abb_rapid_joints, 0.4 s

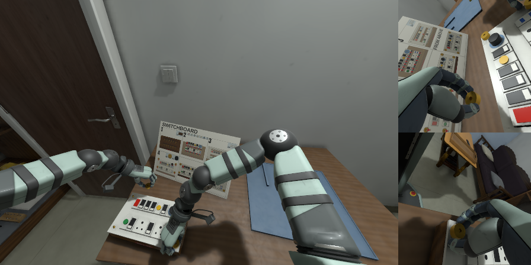R joints 110 21 61 120 29 -21 -110, 301 16 843, -1 -1 -100, -55 83 0, 28, tips 13 19 105, 20 59 106, 5 60 105, -8 34 55. L joints 117 31 45 88 21 -40 -103, 523 108 886, 0 0 -100, -1 100 0, 17, tips 12 -24 104, 20 -54 106, 6 -53 105, -9 -36 47. Torso joints 664. Base. Camera 140 -23 1413, 78 -21 -59, -26 -97 0
T_ROB_R: MoveAbsJ [109.6,21.4,61.3,120.4,28.6,-21.1,-109.5], vmax, fine, tool0;
T_ROB_R: g_MoveTo 28.2;
T_ROB_R: Set_thumb [12.8,19.0,104.5];
T_ROB_R: Set_index [20.4,59.2,105.6];
T_ROB_R: Set_middle [5.4,60.3,104.9];
T_ROB_R: Set_ring [-8.4,33.8,55.4];
T_ROB_L: MoveAbsJ [117.3,30.7,45.5,87.8,20.9,-40.0,-103.1], vmax, fine, tool0;
T_ROB_L: g_MoveTo 16.8;
T_ROB_L: Set_thumb [12.1,-24.4,104.2];
T_ROB_L: Set_index [19.8,-54.2,105.5];
T_ROB_L: Set_middle [5.6,-53.4,105.3];
T_ROB_L: Set_ring [-8.9,-35.9,47.0];
Set_torso [664.2];
Set_base [0.0,0.0,0.0];

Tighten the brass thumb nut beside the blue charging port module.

T_ROB_R: MoveAbsJ [110.2,16.6,61.0,114.6,30.7,-32.0,-122.3], vmax, fine, tool0;
T_ROB_R: g_MoveTo 17.9;
T_ROB_R: Set_thumb [12.8,23.5,104.6];
T_ROB_R: Set_index [20.4,57.1,105.6];
T_ROB_R: Set_middle [4.9,53.3,105.4];
T_ROB_R: Set_ring [-8.4,33.8,55.0];
T_ROB_L: MoveAbsJ [117.4,30.8,45.5,87.9,20.9,-40.0,-103.1], vmax, fine, tool0;
T_ROB_L: g_MoveTo 2.0;
T_ROB_L: Set_thumb [13.5,-40.3,99.3];
T_ROB_L: Set_index [19.2,-45.0,102.4];
T_ROB_L: Set_middle [5.2,-47.4,102.9];
